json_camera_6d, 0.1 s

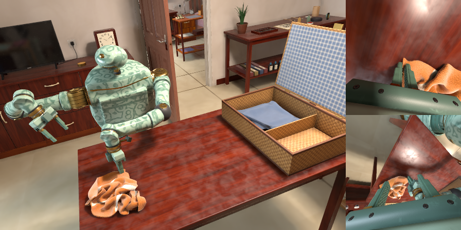R -530 86 1130, 55 72 42, 37 -66 65, 70. L -253 268 1174, 15 89 42, 54 29 -79, 7. Base. Camera 1596, -10 -85 -51
{"right": {"position": [-0.530, 0.086, 1.130], "rotation": [-0.751, 0.204, 0.628, 0.369, -0.659, 0.655], "gripper": 0.070}, "left": {"position": [-0.253, 0.268, 1.174], "rotation": [0.831, -0.343, 0.438, 0.537, 0.289, -0.793], "gripper": 0.007}, "base": [0.000, 0.000, 0.000]}

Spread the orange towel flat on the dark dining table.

{"right": {"position": [-0.530, 0.087, 1.129], "rotation": [-0.751, 0.203, 0.628, 0.369, -0.660, 0.655], "gripper": 0.070}, "left": {"position": [-0.250, 0.272, 1.173], "rotation": [0.831, -0.347, 0.435, 0.535, 0.284, -0.795], "gripper": 0.008}, "base": [0.000, 0.000, 0.000]}
